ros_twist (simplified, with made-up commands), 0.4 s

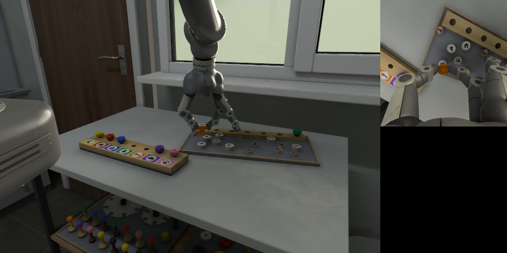R 593 -188 89, 19 8 -98, 39 -92 0, 20, tips 0 -24 175, 30 99 175, 0 20 178, -30 100 175. Base. Camera -116 -360 351, 90 27 -35, 28 -96 -2

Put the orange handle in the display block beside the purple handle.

twist: {linear: {x: -0.104, y: 0.192, z: -0.003}, angular: {x: -0.01, y: 0.01, z: 0.75}}
gripper: {position: 0.006}
thumb: {thumb_x: 0.000, thumb_y: 0.000, thumb_z: 0.000}
index: {index_x: 0.000, index_y: 0.000, index_z: 0.000}
middle: {middle_x: 0.000, middle_y: 0.000, middle_z: 0.000}
ring: {ring_x: 0.000, ring_y: 0.000, ring_z: 0.000}
cmd_vel: {linear: {x: 0.000, y: 0.000}, angular: {z: 0.000}}
